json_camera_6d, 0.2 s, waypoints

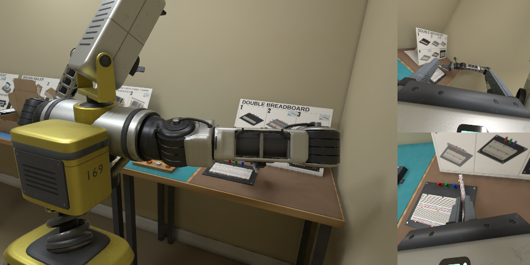R 227 118 1009, -2 35 94, 100 5 1, 8. L -225 -255 904, 99 13 -3, -1 -12 -99, 110. Base. Camera 473, 4 -95 -30
{"right": {"position": [0.227, 0.118, 1.009], "rotation": [0.040, -0.935, 0.354, 0.999, 0.046, 0.009], "gripper": 0.008}, "left": {"position": [-0.225, -0.255, 0.904], "rotation": [0.129, -0.984, 0.121, -0.013, -0.124, -0.992], "gripper": 0.110}, "base": [0.000, 0.000, 0.000]}

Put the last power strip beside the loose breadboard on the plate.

{"right": {"position": [0.219, 0.117, 1.014], "rotation": [-0.052, -0.936, 0.348, 0.990, -0.002, 0.144], "gripper": 0.000}, "left": {"position": [-0.225, -0.255, 0.904], "rotation": [0.129, -0.984, 0.120, -0.013, -0.123, -0.992], "gripper": 0.110}, "base": [0.000, 0.000, 0.000]}
